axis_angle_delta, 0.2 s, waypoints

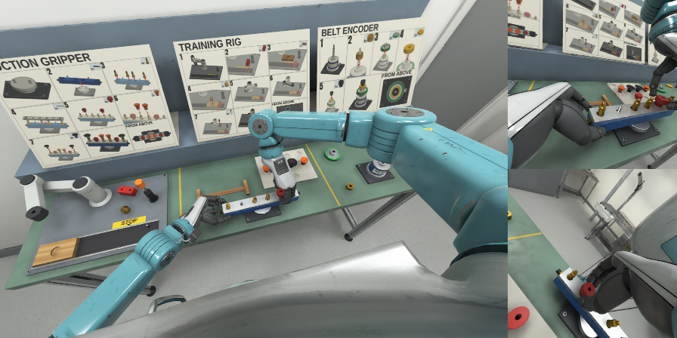R 370 -172 86, 0 1 -100, -98 -19 0, 29, tips 16 25 124, 21 69 125, 4 70 126. L 367 4 45, 0 -79 -62, -100 -1 1, 17, tips 15 -26 124, 14 -69 125, 6 -45 63. Base. Head -14 54. Camera 106 -18 615, 56 -14 -81, -25 -97 0

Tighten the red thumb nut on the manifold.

right position: 0.0 0.0 -0.1; rotation: -0.78 0.61 -0.15 0.4; gripper: 3.0; thumb: 0.0 0.1 0.0; index: 0.0 0.0 0.0; middle: 0.0 0.0 0.0
left position: 0.0 0.0 0.0; rotation: 0.44 0.71 -0.54 0.1; gripper: 0.1; thumb: 0.3 -3.5 -1.4; index: 0.7 3.6 -1.6; middle: 0.0 0.0 0.0
base: 0.0 0.0 0.0
